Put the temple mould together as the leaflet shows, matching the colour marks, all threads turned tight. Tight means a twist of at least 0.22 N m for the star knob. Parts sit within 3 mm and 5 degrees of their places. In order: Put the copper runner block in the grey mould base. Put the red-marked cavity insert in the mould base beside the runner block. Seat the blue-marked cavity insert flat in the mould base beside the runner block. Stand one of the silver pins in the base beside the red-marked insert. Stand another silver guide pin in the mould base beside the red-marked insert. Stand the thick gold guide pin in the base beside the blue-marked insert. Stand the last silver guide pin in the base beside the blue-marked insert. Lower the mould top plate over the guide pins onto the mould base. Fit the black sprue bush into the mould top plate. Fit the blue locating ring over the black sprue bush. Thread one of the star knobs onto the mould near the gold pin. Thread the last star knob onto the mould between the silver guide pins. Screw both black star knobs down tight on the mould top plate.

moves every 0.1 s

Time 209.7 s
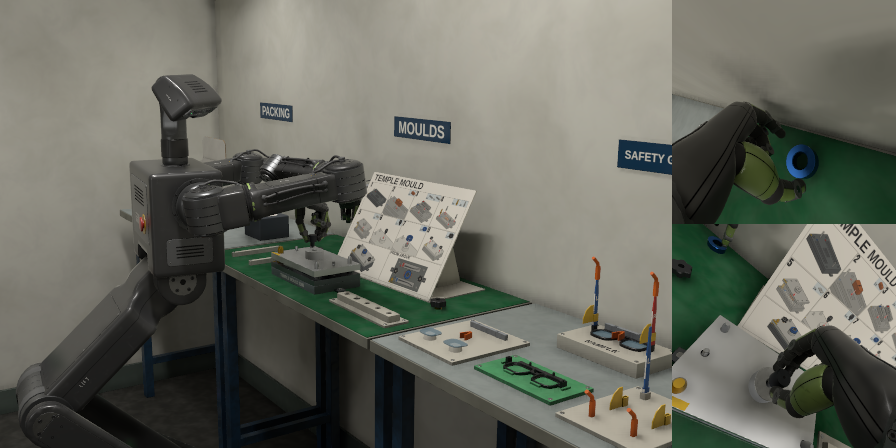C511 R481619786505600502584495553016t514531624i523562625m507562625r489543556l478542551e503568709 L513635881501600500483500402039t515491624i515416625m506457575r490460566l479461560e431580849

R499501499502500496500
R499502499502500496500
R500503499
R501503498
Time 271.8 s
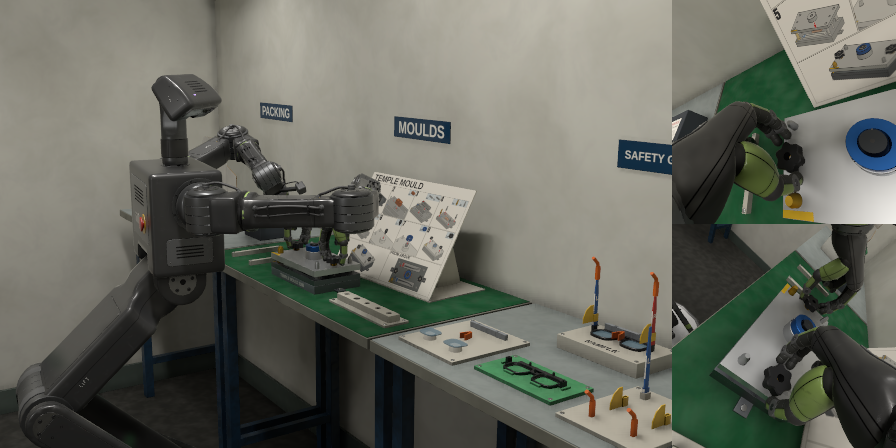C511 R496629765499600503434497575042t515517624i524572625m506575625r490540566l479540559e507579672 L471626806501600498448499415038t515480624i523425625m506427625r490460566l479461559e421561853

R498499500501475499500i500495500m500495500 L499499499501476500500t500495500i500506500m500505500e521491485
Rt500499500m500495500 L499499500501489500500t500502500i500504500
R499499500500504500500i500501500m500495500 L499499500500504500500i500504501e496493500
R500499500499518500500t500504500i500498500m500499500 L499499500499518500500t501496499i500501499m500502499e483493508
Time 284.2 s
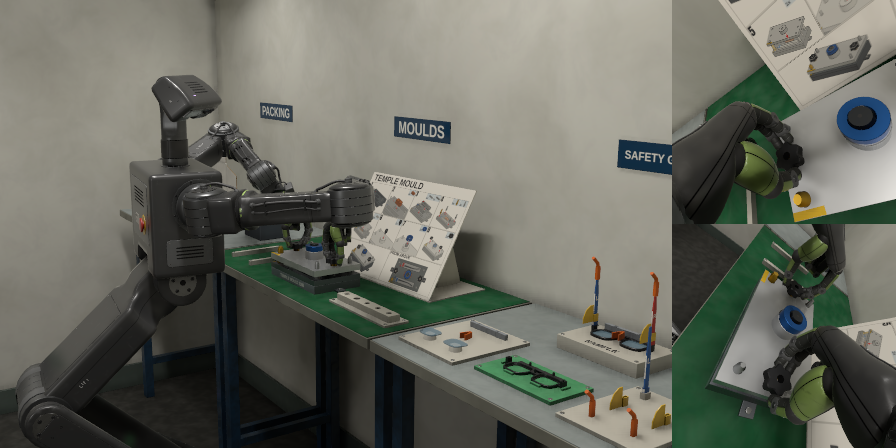C511 R496629765500600502468498595031t513521624i524568625m506566624r490540563l479539557e506574668 L471626806501600499419500442031t515477624i524431625m506430625r490460564l479460557e414559856

R499499501500537501500t504515497m500497499r500500497l501500498 L499499499500536499500r500500497l500500498
R499499501500535501500l500500498 L499499499500534499500r500500497l500500498
R498499501500534500500t506516497r500500497l500500498e499491502 L499499499499534499500r500500497l500500498
R498499501500536500500l500500498e503509506 L499499499499537499500
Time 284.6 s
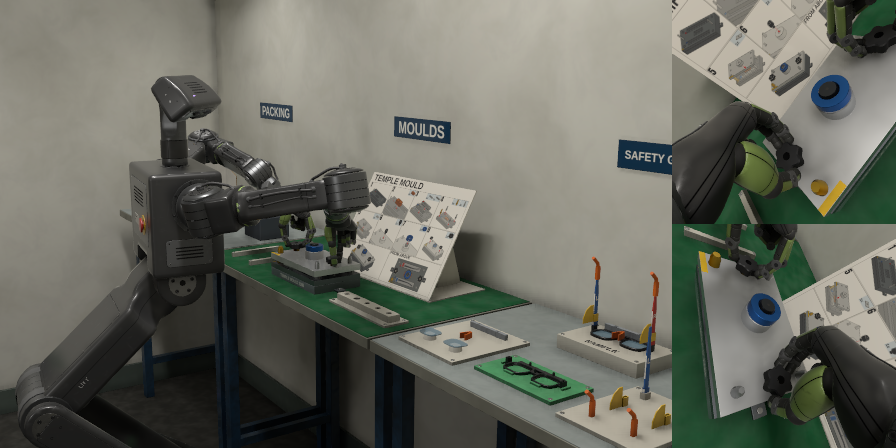C511 R496629765500600502520498598031t512520624i524567625m506566624r490540560l479539554e504567665 L471626806500600498400500491031t514477624i524432625m506431625r490460560l479460555e397565862

R499499501501539500500r500501497l500501498e505513513 L498499499500539499500t502483496r500499497l500499498
R499498502501540500500l500501498 L498499499500539499500
R499498502501538500500 L499499499500538499500
R499498503501537500500t507516497i499494499r500501498l500501499 L499499500499537499500r499499498l500499498
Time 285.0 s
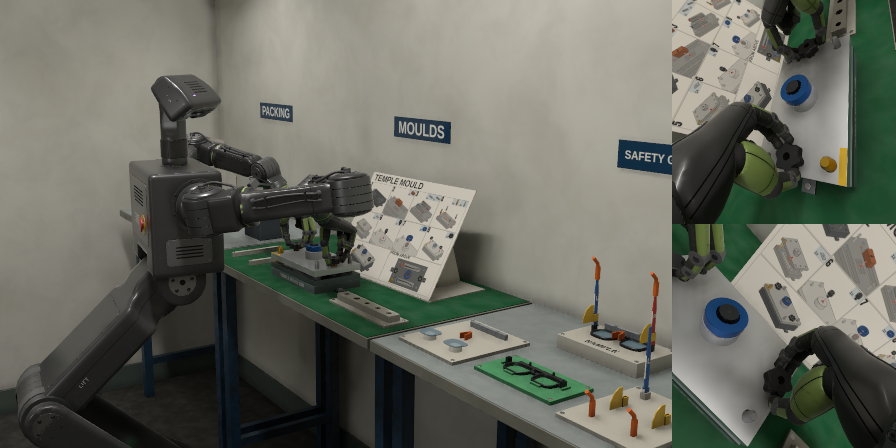C511 R496629765499600503570499571031t512520624i524567625m506565624r490541558l479540552e506570672 L470626806500600499412501547031t514477624i524432625m506431625r490459558l478459553e389568863

R498498503500538501500t508517497l500501499 L500498499499537499500
R498498503500539501500e502495543 L500498499500538499500e512518501
R499498504500540500500t509517496r500501499l500501499 L499498499500540498500r500498499
R498498504500544500500t510517496e496492549 L499498500500546499500
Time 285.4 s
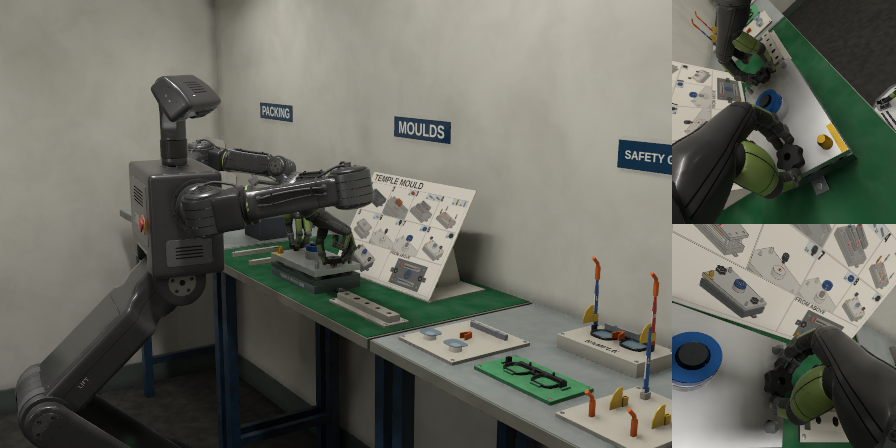C511 R496629764499600502598500519031t511520624i523567625m506566624r490542556l478542551e507569688 L470626806501600499452501588031t515478624i524432625m506431625r490458556l478458551e393574864

R498498505500549501500e489475552 L499498500500551499500
R499497505500553501500e484472551 L499498500499553499500
R498497505500553501500e481474545 L499498500499552499500
R499497505500544501500t511516497i499493498m500495498r499501500e482477535 L500498500500545499500
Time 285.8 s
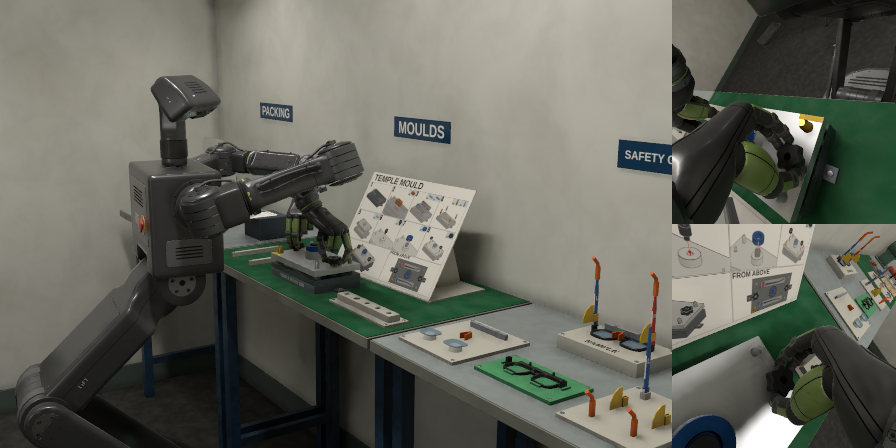C511 R496629764499600502584502445031t512522623i523569625m506569625r490542556l478542551e501559708 L470626806501600498527501596031t516478624i524432626m506432625r490457556l478458551e411576860

R499497504500533501500t509512498i499493498m500495498e484481526 L500498500500534499500t500486497i499507498m500506498e529505488
R500497504500519500500t503504499i500497499m500497499r500500499e490488515 L500498500500519500500t499495499i499503499m500502499
R500497504501507500500t498498500i500499500m500499500r501499500e495496507 L499498500501507500500t499501500i500499500m500499500
Rt498496500i500501500m500501500 Lt499503500i500498500m500497500
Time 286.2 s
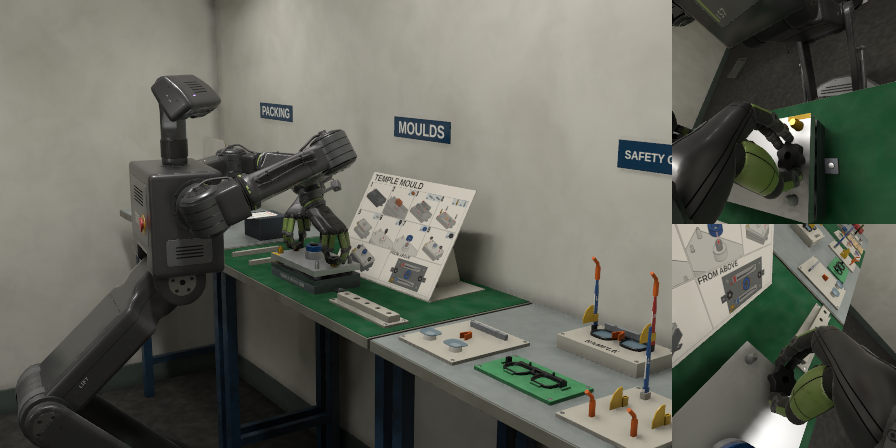C511 R496629765500600503568502427034t513522623i523570625m506572625r490542556l478542551e496553714 L470626806501600498550501587034t517478624i524430626m506430625r490457556l478458551e419577857

Rt498493500i500504500m500502499 L499498499t499505500i500496500m500496500
Rt501494501i500508500m500504500r500500503l500499501 L499498499500500500500t499508500i499492500m500492500r500501502l500500502
R498499500t502497501m501504500r499499504l501498505 Lt499504500m500494500r500502506l501502505
Rt502499501i500504500m501504500r499498507l500498504 Li500496500r500502504l500501503
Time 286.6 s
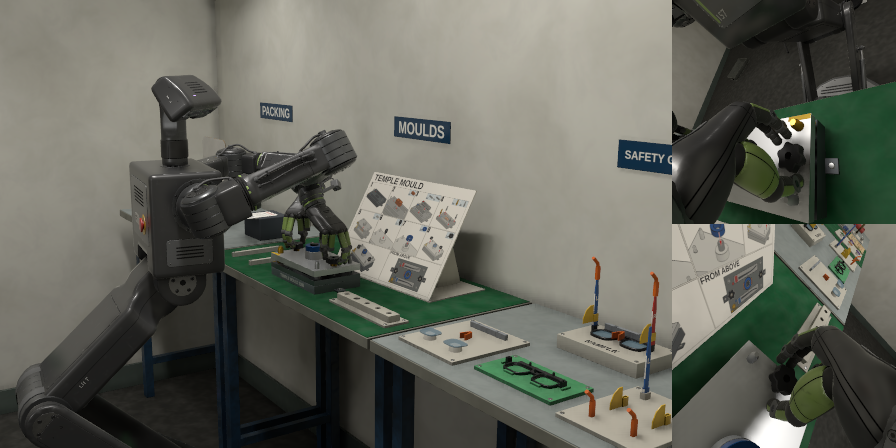C511 R496629766500600503568502427046t513516624i523577625m506577625r490541559l478540553e496553714 L470626806501600498550501587047t515485624i524422626m506423625r490459560l478459554e419577857

R499499499499499500500t502500500m500502500l501499506 L499499499500499500500m501500500r500503504l501502505
R500499499500490500500m499500500r500499504 L499499499500490500500t500499500i500501500r500502504l500501504
R500499499500479499500m500499500l501499504 L499499499500479500500
R499499498500467499500r500500502l500500502 L499499499501467501500
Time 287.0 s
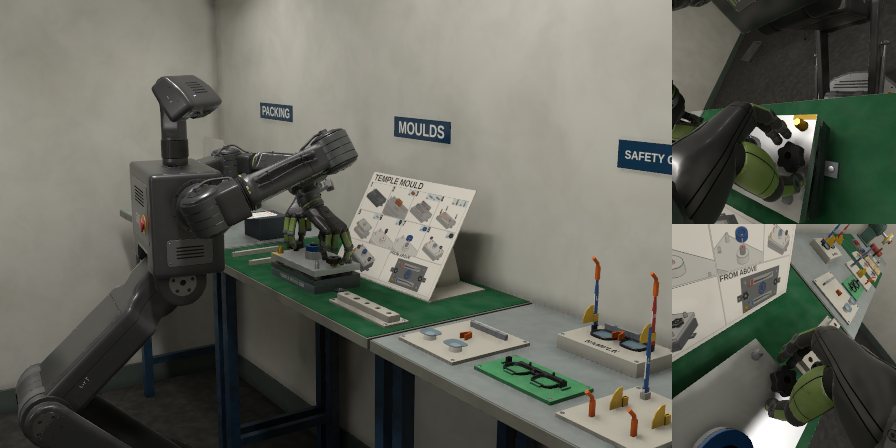C511 R496629766500600502583502444046t515516624i523577625m506578625r490540564l479539559e497552713 L470626806501600498529501596046t515484624i524423626m507423625r490461564l478461559e415578859

R499499498500458499500r500500502e505491475 L499499498501457501500r500499502l501500501e464497512
R500499499501453499500l500500501 L500499498500453500500
R500499499501453499500 L500499499500453500500
R500500498500455499500e507498461 L500499499499454501500e465494505
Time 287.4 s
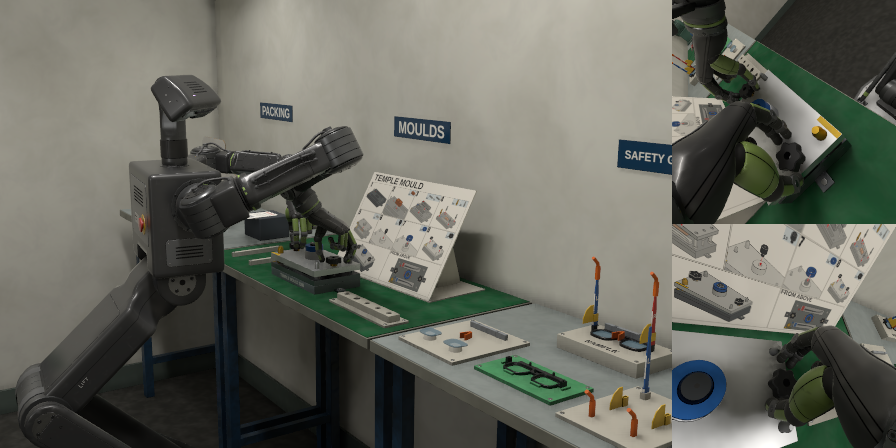C511 R496629766499600503599501511046t515516624i523577625m507578625r490540566l479539560e500550699 L470626807501600499460501592046t515484624i524423626m507423625r490460566l479461559e399577863

R501499499500456498500 L500499498499455501500
R500499499500458498500 L499499498500458500500
R500500498500461499500e502506461 L499499498500461500500
R500499499500462500500 L499499499500462501500
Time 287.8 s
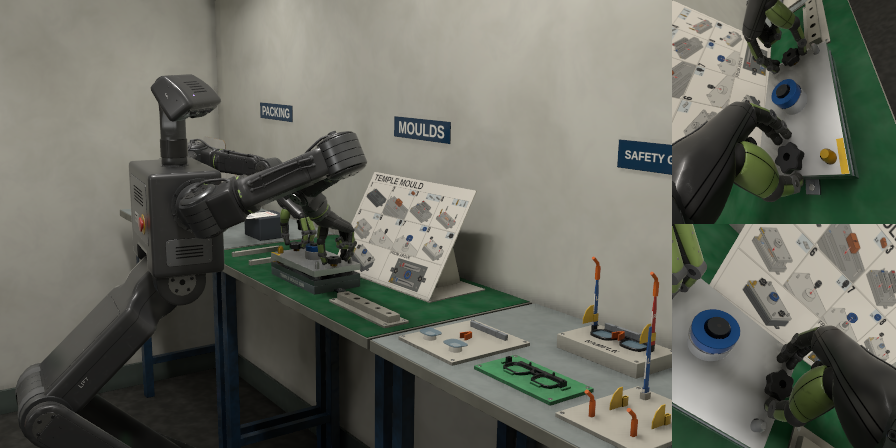C511 R496628765500600502574498567046t515515624i523577625m506576625r490540566l479539560e502551681 L470626806501600499414502551046t515484624i524423626m507423625r490460566l479461559e389574864

R499500500500462500500t500501500 L500499500500461501500
R500501500500462500500e496498477 L501499500500461501500e511506500
R500500499500466500500e493489487 L501499500500465500500
R500499499500471500500 L500499500500470500500
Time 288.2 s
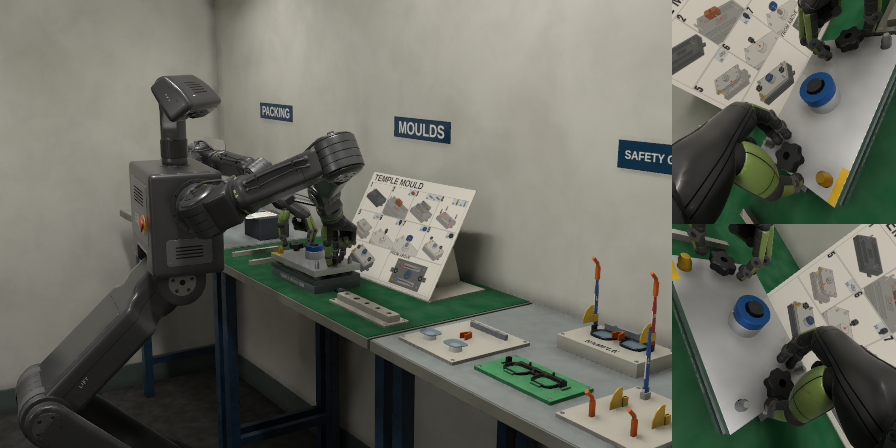C511 R496629765499600502529498596047t515515624i523578625m507577625r490540566l479539560e500550672 L470626806501600499400501499046t515484624i524423626m507423625r490460566l479461559e392575864

R500499500501481499500t500502500 L500498499500481500500
R500498500501492499500 L500498499500492500500
L499499499
Rt498503500
hold
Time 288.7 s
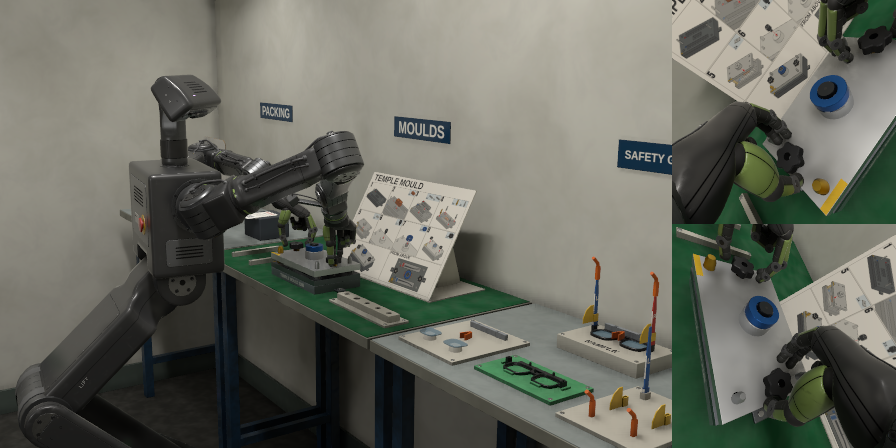C511 R496628766500600503517497599047t516515624i523578625m507577625r490540566l479539560e500550671 L470626806501600498401501487046t515484624i524423626m507423625r490460566l479461559e396574863

hold
hold
Rt498504500 L499499499
hold
Rt497504500
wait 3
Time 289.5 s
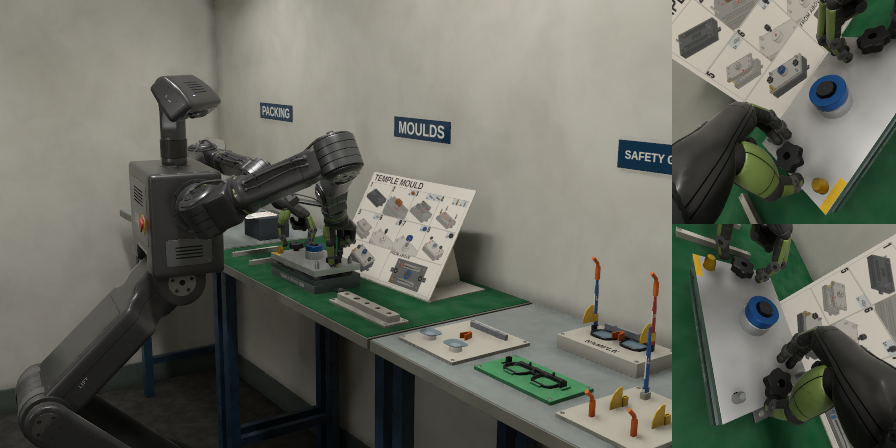C511 R496628766500600503517497598047t515516625i523578625m507577625r490540566l479539560e500550671 L470626806501600498401501487046t515484624i524423626m507423625r490460566l479461559e396574863

R500500499499498500500t498504499 L500500499500497500500
R501500498499496500500e499497501 L500500499501494501500
R501500497499495500500 L499499499501492501500
R500500497498494500500 L499499499501490500500
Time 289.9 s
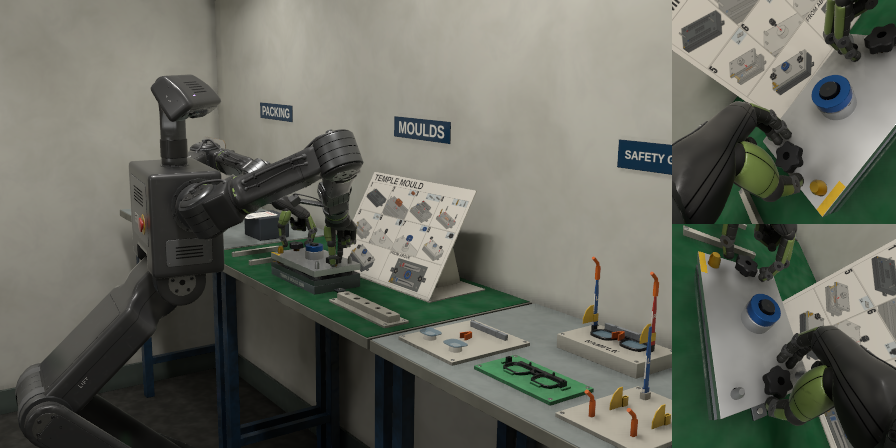C511 R496629765500600501513499599045t514517624i523578625m507577625r490540566l479539560e500549671 L470626806500600499402500480046t515484624i524423626m507423625r490460566l479461559e399574863

L499500499501491500500
Rt501500500 L499499500501493501500
Rt501498500
Rt502498500
